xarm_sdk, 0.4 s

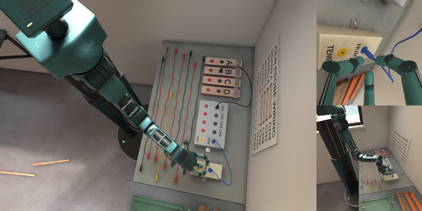R 542 60 98, 65 30 -70, 64 27 72, 25, tips 0 -19 153, 19 11 153, -18 11 152. Base. Camera 550 -42 1247, -33 15 -93, 70 70 -14
arm.set_servo_cartesian([542.4, 60.2, 98.4, 134.3, -1.2, 113.9])
arm.set_gripper_position(143)
arm.move_thumb(0.0, -19.1, 152.5)
arm.move_index(19.1, 11.0, 152.6)
arm.move_middle(-18.2, 10.5, 152.4)
base.move(0.0, 0.0, 0.0)

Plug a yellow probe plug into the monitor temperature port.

arm.set_servo_cartesian([518.9, 43.8, 113.6, 142.3, 10.1, 123.7])
arm.set_gripper_position(132)
arm.move_thumb(0.0, -19.2, 152.6)
arm.move_index(17.2, 9.7, 152.8)
arm.move_middle(-16.9, 9.5, 152.5)
base.move(-0.1, 0.0, 0.0)
